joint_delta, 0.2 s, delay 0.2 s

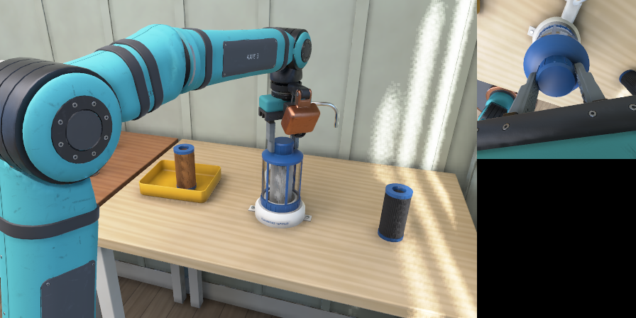R joints -9 6 89 0 85 127, 713 109 196, 0 0 -100, 88 -47 0, 52. Camera 25 -399 562, 65 62 -43, 69 -73 -1

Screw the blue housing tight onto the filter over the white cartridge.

R500501499500500716492
